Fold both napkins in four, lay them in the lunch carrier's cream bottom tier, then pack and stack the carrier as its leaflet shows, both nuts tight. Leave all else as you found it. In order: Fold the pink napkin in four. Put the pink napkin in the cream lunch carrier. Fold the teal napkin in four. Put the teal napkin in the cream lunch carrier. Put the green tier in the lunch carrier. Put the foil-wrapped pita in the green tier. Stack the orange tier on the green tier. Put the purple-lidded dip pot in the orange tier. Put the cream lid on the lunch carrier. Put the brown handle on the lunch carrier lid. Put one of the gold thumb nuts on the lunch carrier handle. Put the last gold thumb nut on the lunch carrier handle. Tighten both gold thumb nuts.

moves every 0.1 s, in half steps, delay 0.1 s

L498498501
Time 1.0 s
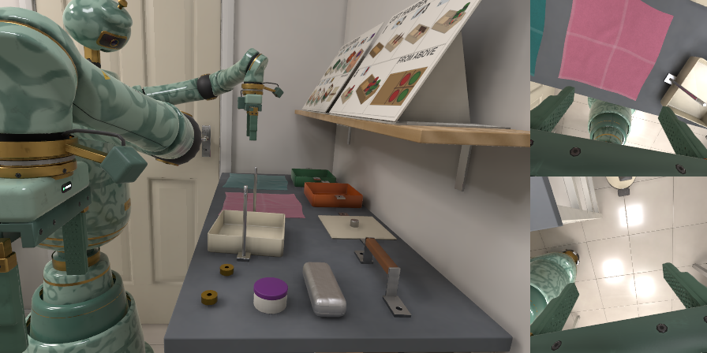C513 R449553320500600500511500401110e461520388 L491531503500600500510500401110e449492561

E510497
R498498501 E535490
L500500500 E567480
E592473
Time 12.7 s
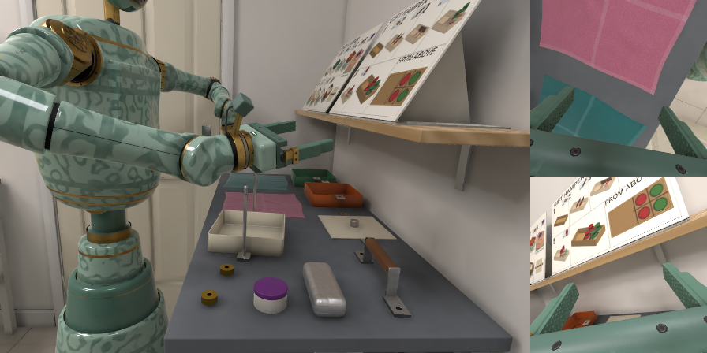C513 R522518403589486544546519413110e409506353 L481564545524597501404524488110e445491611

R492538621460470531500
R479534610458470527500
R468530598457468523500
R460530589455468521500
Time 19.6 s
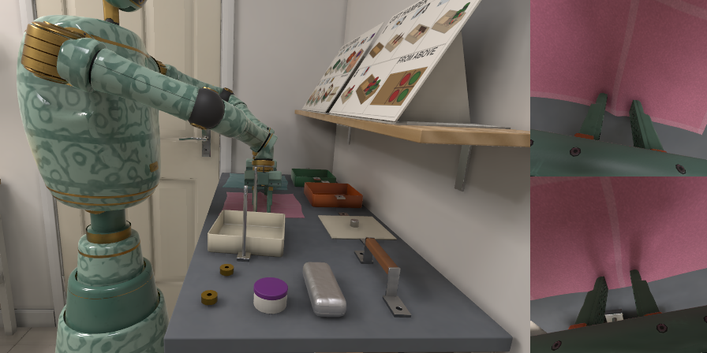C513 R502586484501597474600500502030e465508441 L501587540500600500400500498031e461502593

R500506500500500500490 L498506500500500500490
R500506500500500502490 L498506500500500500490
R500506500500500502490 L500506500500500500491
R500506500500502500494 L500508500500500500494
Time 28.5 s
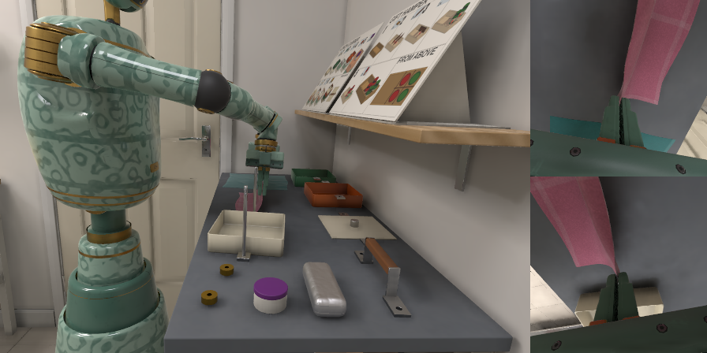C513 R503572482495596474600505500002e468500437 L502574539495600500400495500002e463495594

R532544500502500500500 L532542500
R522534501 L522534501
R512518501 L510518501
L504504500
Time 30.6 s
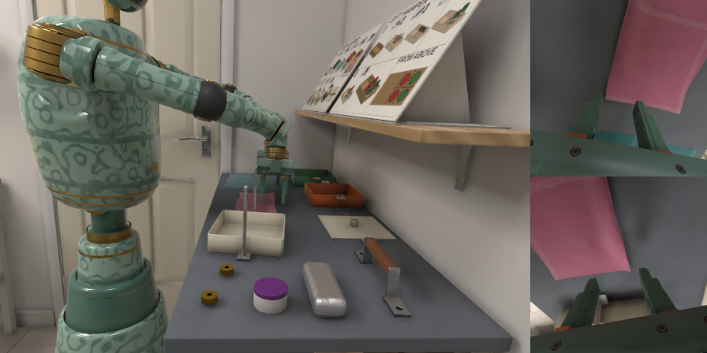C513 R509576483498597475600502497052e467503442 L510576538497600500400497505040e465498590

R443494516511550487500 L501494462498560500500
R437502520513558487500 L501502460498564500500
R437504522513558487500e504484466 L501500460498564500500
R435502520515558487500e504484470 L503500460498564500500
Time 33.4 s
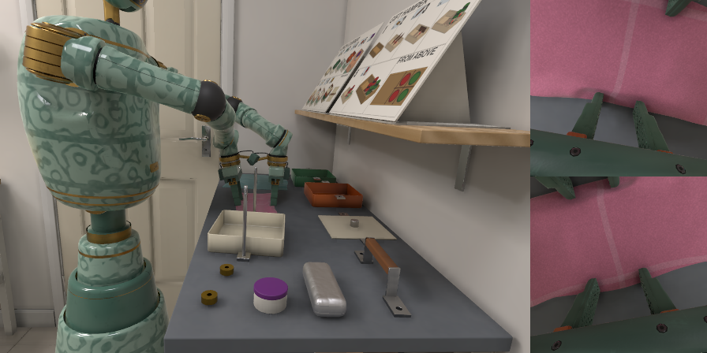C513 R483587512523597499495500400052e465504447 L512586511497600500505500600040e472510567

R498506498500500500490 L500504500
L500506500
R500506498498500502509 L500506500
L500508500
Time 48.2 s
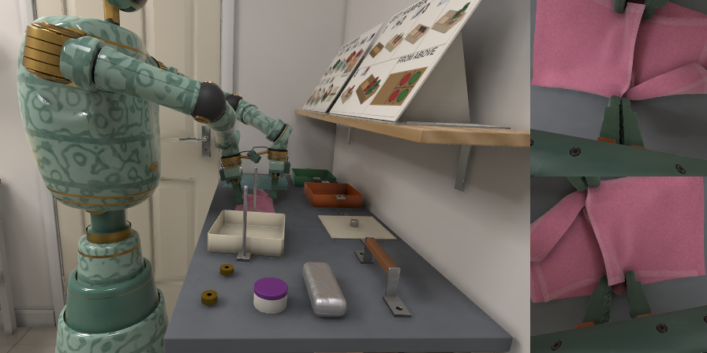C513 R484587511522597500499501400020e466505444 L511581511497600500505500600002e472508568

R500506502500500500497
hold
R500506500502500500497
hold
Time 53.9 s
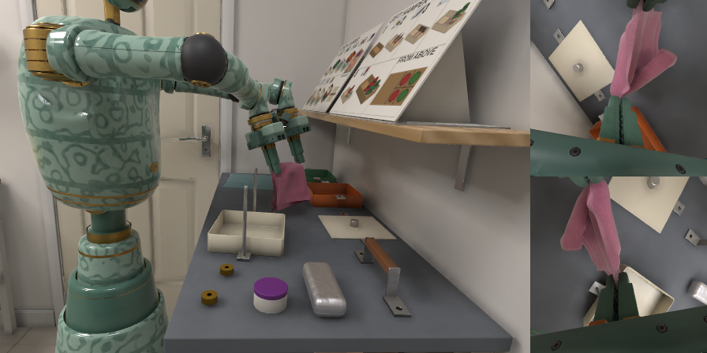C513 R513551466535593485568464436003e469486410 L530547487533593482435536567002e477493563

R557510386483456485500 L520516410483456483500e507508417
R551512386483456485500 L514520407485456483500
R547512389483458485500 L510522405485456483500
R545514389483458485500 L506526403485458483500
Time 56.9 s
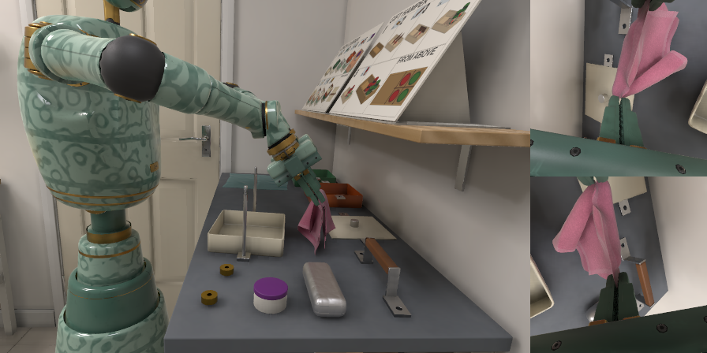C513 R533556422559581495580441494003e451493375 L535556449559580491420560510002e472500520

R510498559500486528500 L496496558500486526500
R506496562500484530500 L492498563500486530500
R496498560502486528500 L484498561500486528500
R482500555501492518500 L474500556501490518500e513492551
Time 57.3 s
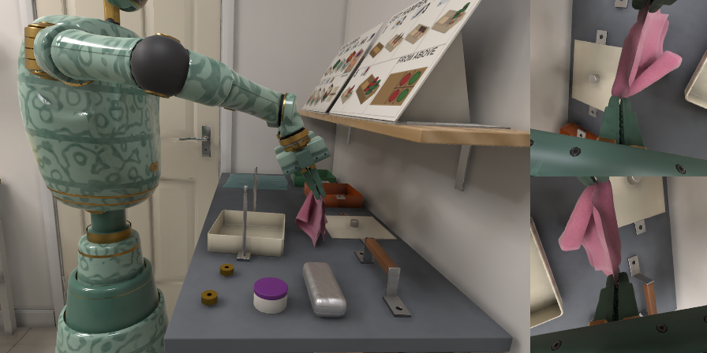C513 R535556433544590499590456502003e459491385 L534556460545589496411545502002e475499526

R467502552500496506500e513490521 L463502553
R457504547 L455506547
R452506537 L452508537500500502500
R462504509 L460508509
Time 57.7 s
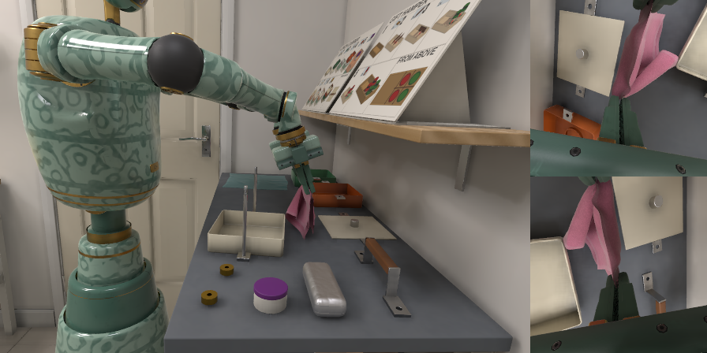C513 R529557444537593501593463505003e462490390 L528556471538592498408538498002e477499539

R474504478 L473506480
R485502459 L483502459
R489500457 L489500455
R493498458 L493498458
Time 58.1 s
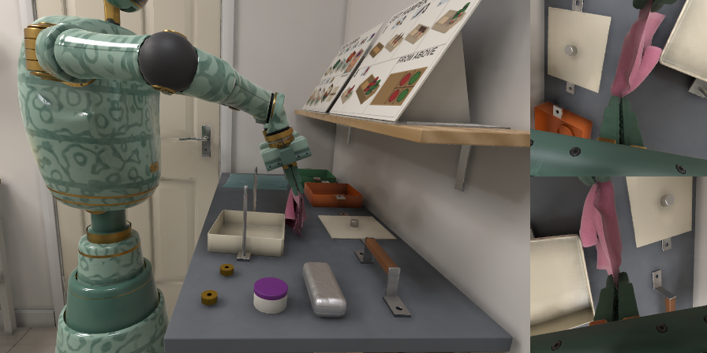C513 R524558442537593501593463505003e459490386 L522557469538593498407538498002e477499539

R493498458 L493498458
R495500456 L493500456
R493500454 L493500456
R493500456 L495498456
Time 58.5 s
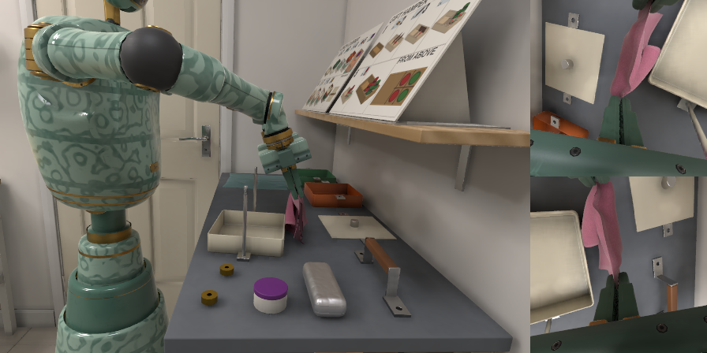C513 R522558433537593501593463505003e455490379 L521557460537593498407537498002e476499530

R493498458 L495498458
R493498462 L495498462
R494500468 L496498468
R497500482 L497498482
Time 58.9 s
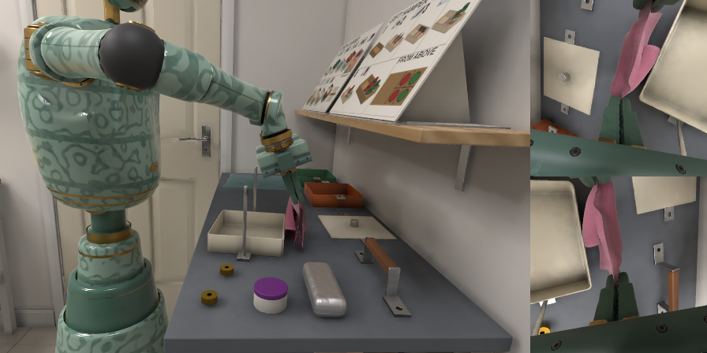C513 R521558424537593502593463505003e450490374 L520557451537593498407537498002e473499520

hold
hold
hold
hold
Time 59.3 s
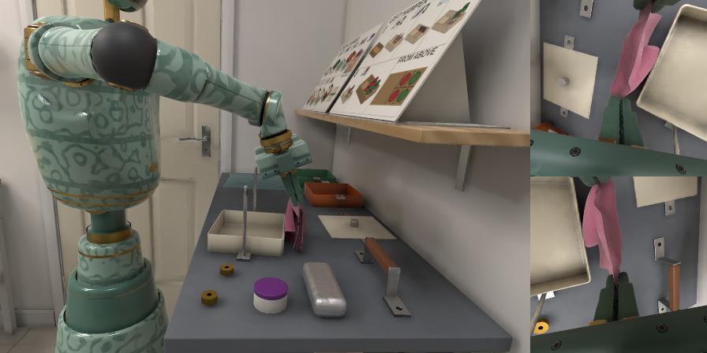C513 R521558422537593502593463505003e449490372 L519557449537593498407537498002e472499518

hold
hold
L498498500
hold
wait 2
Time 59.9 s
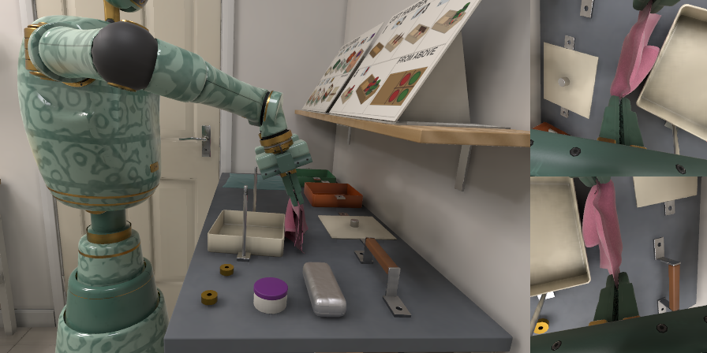C513 R521558422537593502593463505003e449490372 L519557449537593498407537498002e472499518

R505498520500504502500 L509498519500504502500
R513496539500510504500 L521496541500510504500
R520496555498514506500 L532496558500514506500
R518496561499514508500 L532496562499514508500
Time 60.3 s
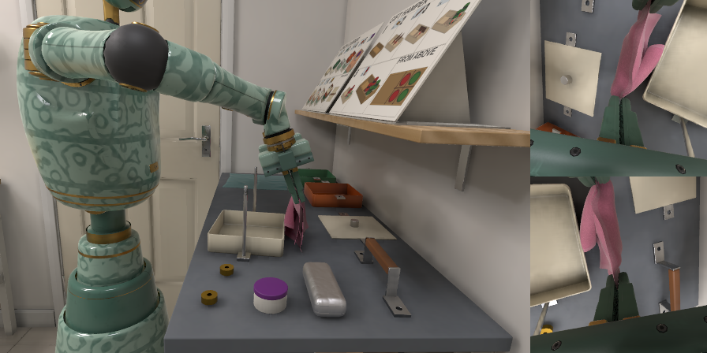C513 R523557427535594500594465501003e452489376 L522557454536593497407536503002e473499522

R500496558501514508500 L512498559501514508500
R477498550500512506500e520486531 L487500549500512506500
R452502535 L460502533e510498555
R439504518 L441504518
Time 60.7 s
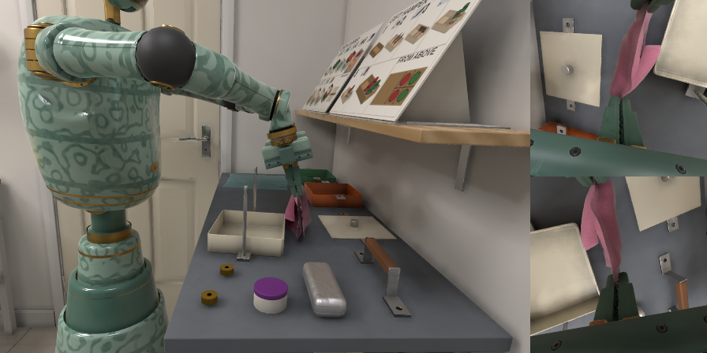C513 R521557438530595497595470492003e459488386 L523557465531595494406531511002e476500534

R436504502 L436506504
R443504490 L441506492
R462504474 L462504474
R481502461 L481502461
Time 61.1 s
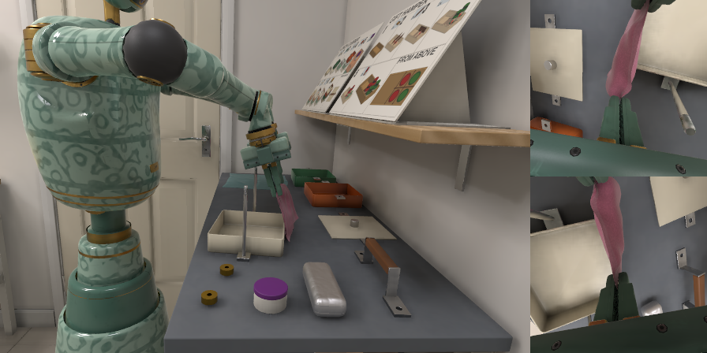C513 R509558438530595497595470492003e457487381 L511558466531595493406532512002e477500541

R493500454 L491500454
R493500452 L493498452
R493498454 L493498454
R493498454 L495498454
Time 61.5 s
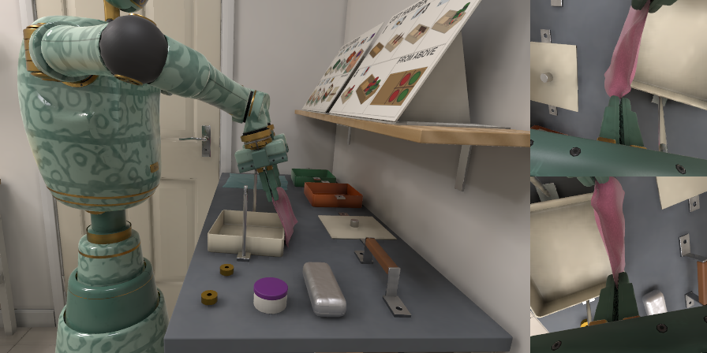C513 R507559429530595497595470492003e451487374 L509558456530595494406531512002e476500532

R495498454 L495500454
R495500454 L495498454
R495500458 L495498460
R494498466 L496498466
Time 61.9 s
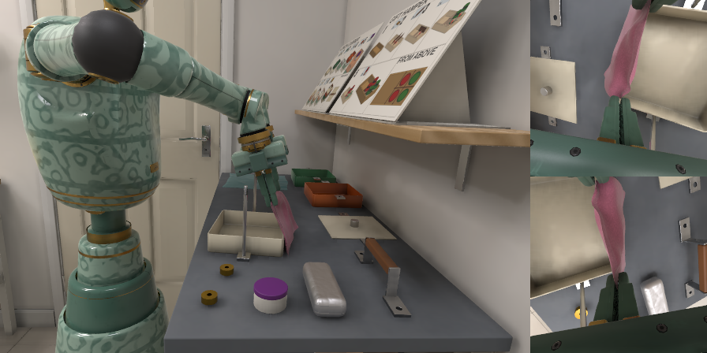C513 R506559419530595497595470492003e445487368 L508558447530595494406531512002e473500522

R497498482 L497500480
hold
R500500500
hold
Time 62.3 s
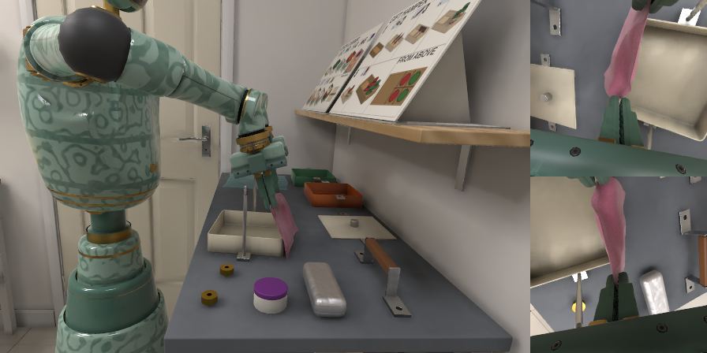C513 R506559416530595497595470492003e442487366 L508558443530595494406531512002e471500517

hold
L498498500
R498498500
hold
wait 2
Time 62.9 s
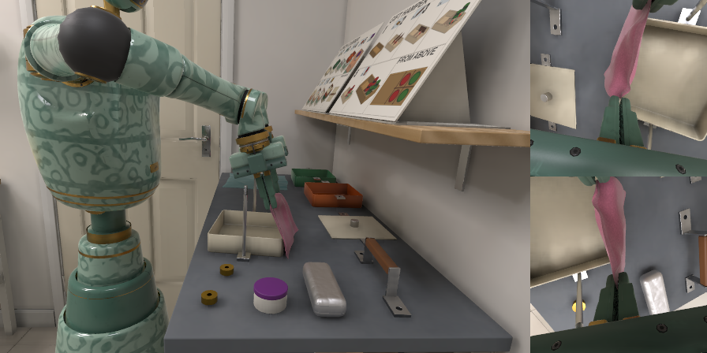C513 R506559416530595497595470492003e442487366 L508558443531595494406531512002e471500517

R518496499500500494500 L518496501500500494500
R538494501499500488500 L538494501499500490500
R552492503499500486500 L552492503499500486500
R556492502499500484500e519500517 L558490504499500482500
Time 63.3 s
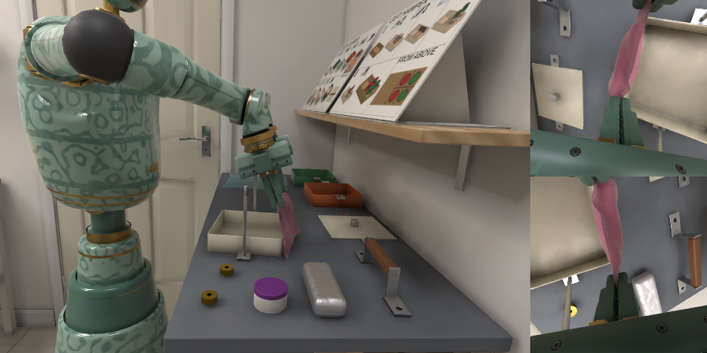C513 R511558416535594497593465492003e443488367 L513557443535594494407535511002e471500516

R557492510499500478500 L557492510497500478500
R553492515496500474500 L551494517496500474500
R545494521496500472500 L546496523498500472500
R540496523498500472500 L538496524498502472500
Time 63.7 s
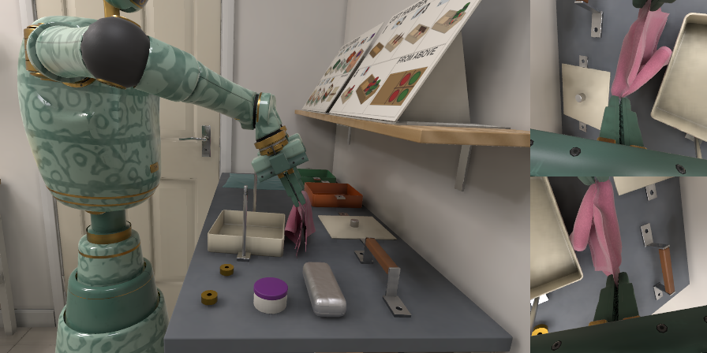C513 R523557418549587495587451493003e447489370 L525556446549587492414550511002e472500517

R527498520499500478500 L525498518499500480500
R515498511499500486500 L515498511499500488500
L506498506500500494500
R500498502
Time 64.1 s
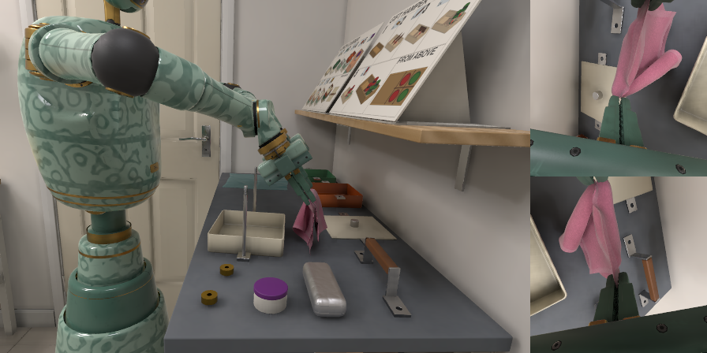C513 R528556421560580494580440494003e449492372 L530556449560580491421561510002e473501522

hold
hold
hold
hold
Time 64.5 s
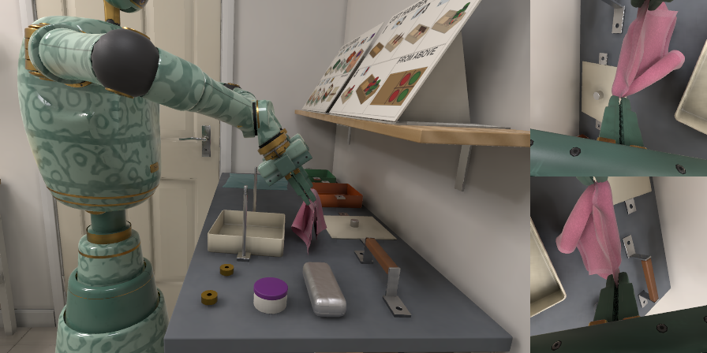C513 R528556422560580494580440493003e449492372 L530556449560579491421561510002e473501522

hold
hold
hold
hold
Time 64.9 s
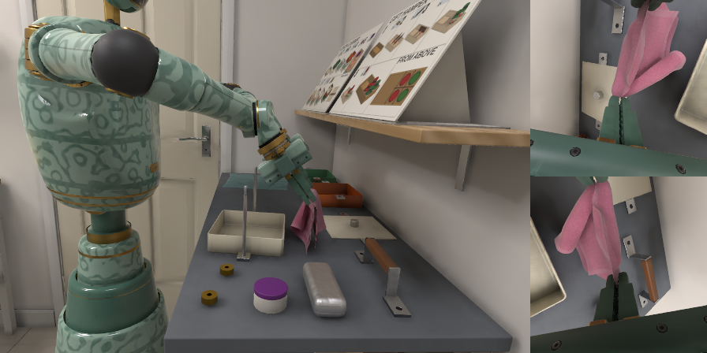C513 R528556422560580494580440494003e449492372 L530556449560579491421561510002e473501522

hold
hold
hold
hold
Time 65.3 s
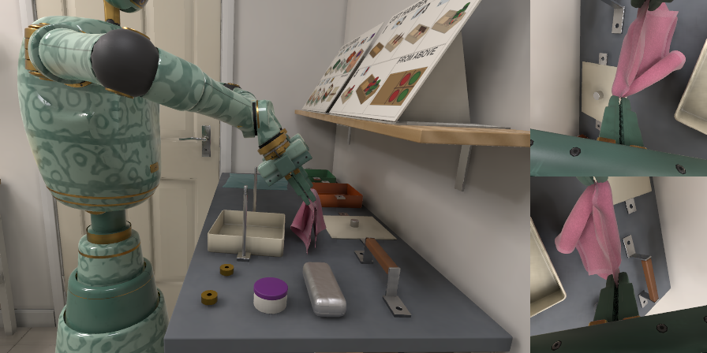C513 R528556422560580494580440494003e449492372 L530556449560579491421561510002e473501522

hold
hold
hold
hold
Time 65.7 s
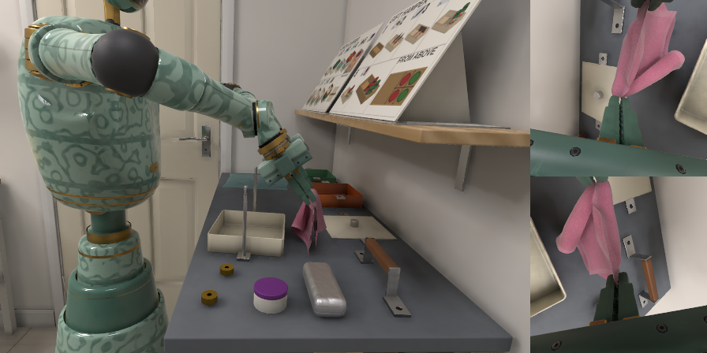C513 R528556422560580494580440494003e449492372 L530556449560579491421561510002e473501522

hold
R478498499 L478498501e503492508
R454496501 L456496501
R434492500 L436492502
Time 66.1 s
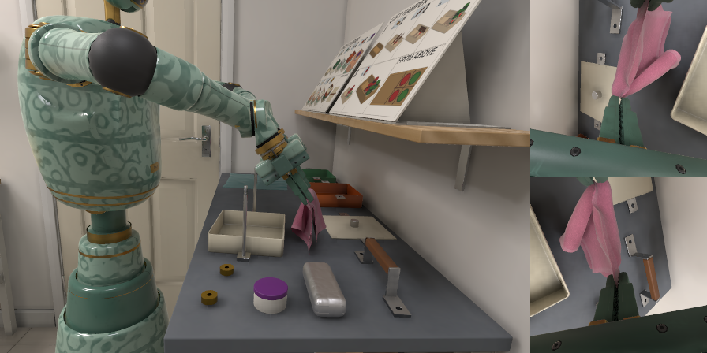C513 R525556422560580494580440493003e448492372 L527556449560579491421561510002e474500523

R424492501500500502500 L424494503500500504500
R422492503501500508500 L420492503501500510500
R420492505501500514500 L420492505501498514500
R420492507501502518500 L420492505503498518500
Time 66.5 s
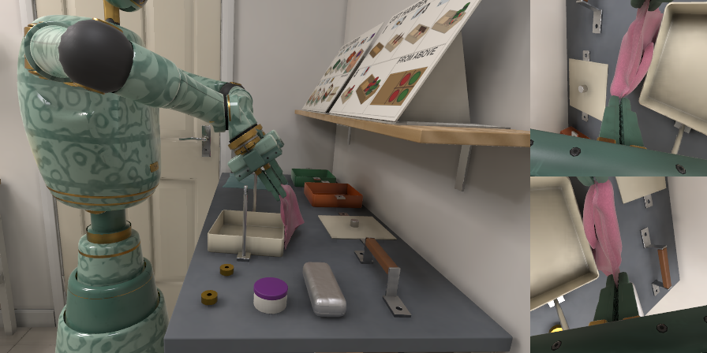C513 R510554422557582495582443493003e442491366 L512554450557581490419558510002e475499527

R420494507501500520500 L420494507503500520500e504486502
R426498507501500520500 L424498507503500520500
R430502507501500520500e491484493 L428502507503500520500
R432506507501500520500 L432506507501500522500
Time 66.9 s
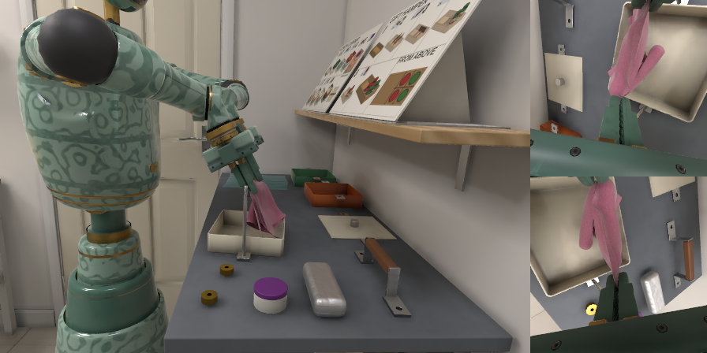C513 R494554424546589496588454492003e438489363 L496553451546588492412547511002e476497528

R434506506501500522500 L434506506501498522500
R446506504501500518500 L444506506503498518500
R458504503501500514500 L458504503503500512500
R476502502 L476502502501500508500
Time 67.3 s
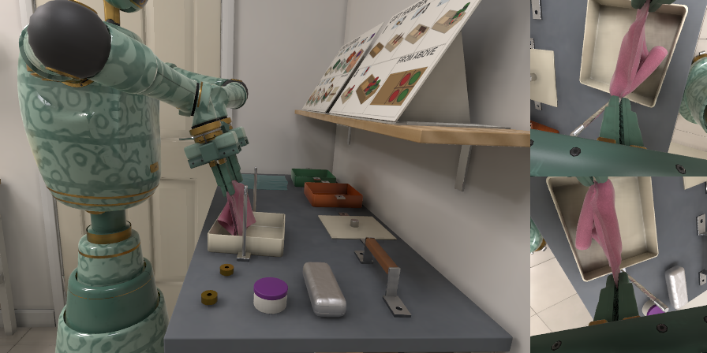C513 R481555425534594497594466492003e436487361 L483554452535594493407535511002e476497528

R492500503 L492502501500500504500
R498500502498500502500
hold
L498498500
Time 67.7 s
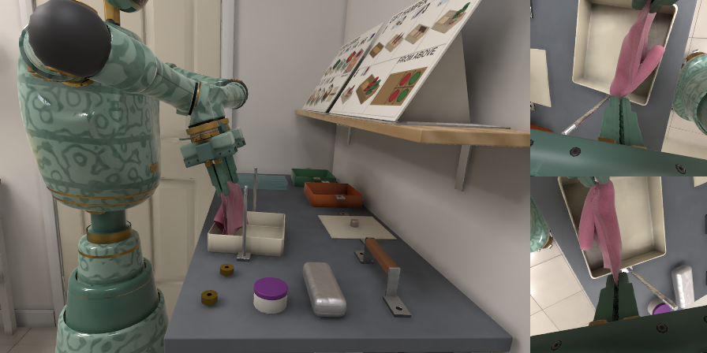C513 R479555425532595496594468492003e436487361 L482555452532594493406533511002e476497528

hold
hold
hold
hold
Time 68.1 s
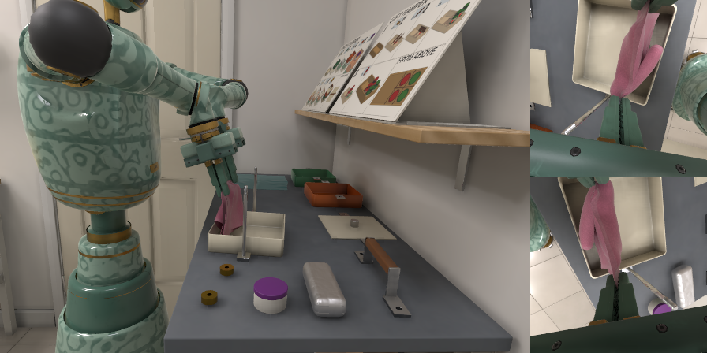C513 R479555425532595496595468492003e436486361 L481555452532594494406533512002e476497528

hold
hold
hold
hold
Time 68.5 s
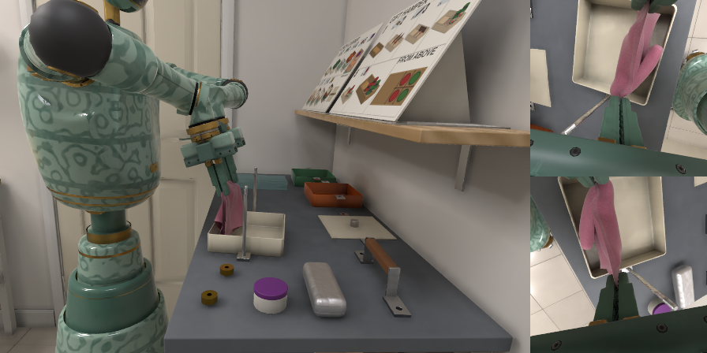C513 R479555425532595496595468492003e436486361 L481555452532594494406533512002e476497528

hold
hold
hold
hold
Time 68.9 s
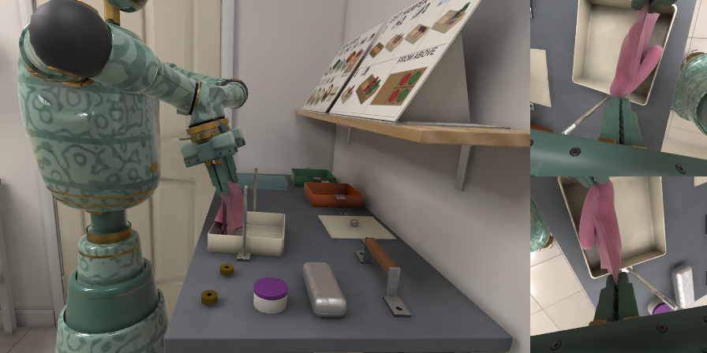C513 R479555425532595496595468492003e436486361 L481555452532594494406533512002e476497528

hold
hold
hold
R514514499500500506500 L514514501500500506500
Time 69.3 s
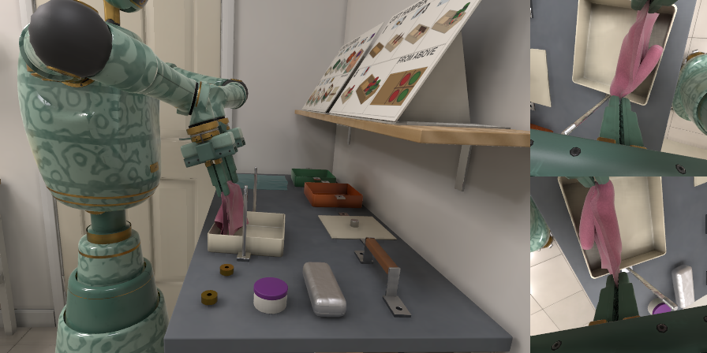C513 R479555425532595496595468492003e436486361 L482555452532594494406533512002e476497528

R530530498503500512500 L530530500501500512500
R544540497503500514500 L544540497501500514500
R550542495501500516500 L552542497501500516500
R550542495501500516500 L552542497501500516500
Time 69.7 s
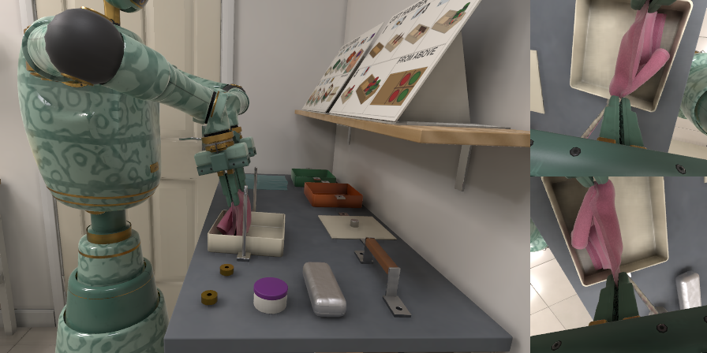C513 R486562424524597498597476492003e439488364 L488561452524597495404525512002e475501528

R550540497501500514500 L550542497501500514500
R548542497501500512500 L548542495501500512500
R546544495501500510500 L548544495501500510500
R542546495501500510500 L544546497499500508500
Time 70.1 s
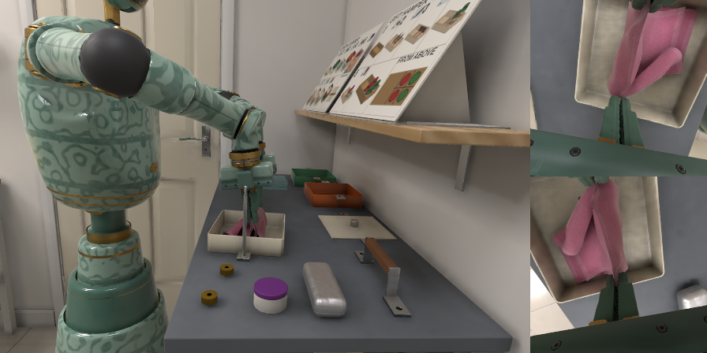C513 R497571423513599498599487492003e446492370 L499570451513599496402513512002e472507524

R538544497503500508500 L538546497498500506500
R528540498 L530540498
R518532497500500500500 L520532499500500502500
R508518497 L510516499
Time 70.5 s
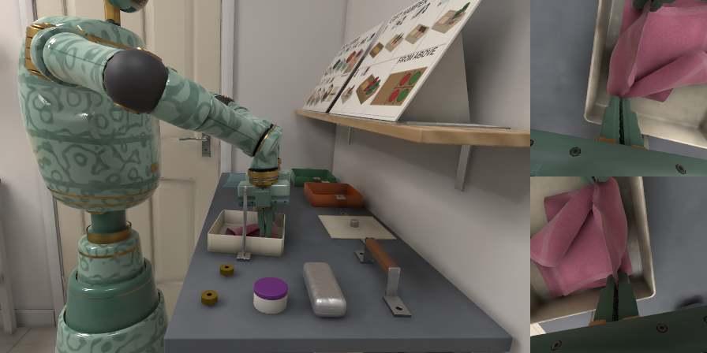C513 R504580423508600499599492492003e451498376 L506580450508600496401509512002e468511516

R502506500
L500500500
L498500500500500498500
hold
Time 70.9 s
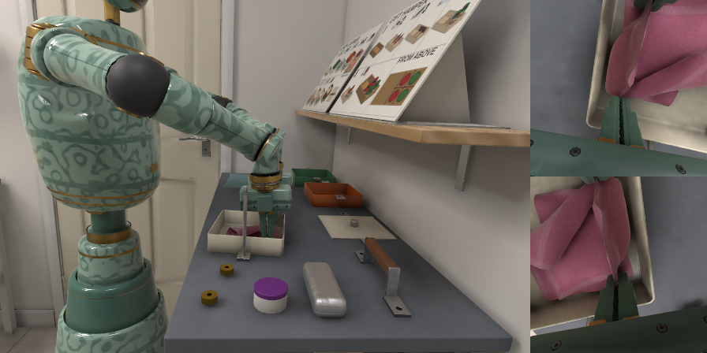C513 R505582423508600499599492492003e452499377 L507581450508600496401508512002e466511514

hold
hold
R492478501 L492480501
R482458501 L482458501
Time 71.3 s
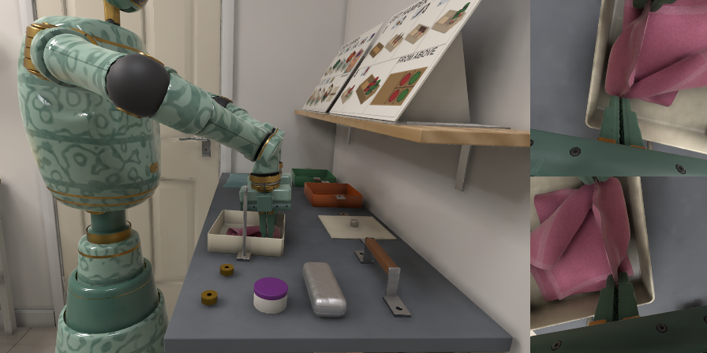C513 R505582423508600499599492492003e452499377 L507581450508600496401509512002e467511514

R470440502 L472440502
R462432505500500502500 L464430502500500502500
R456422505e484450477 L456422503
R452416503500500504500 L450414505500500504500
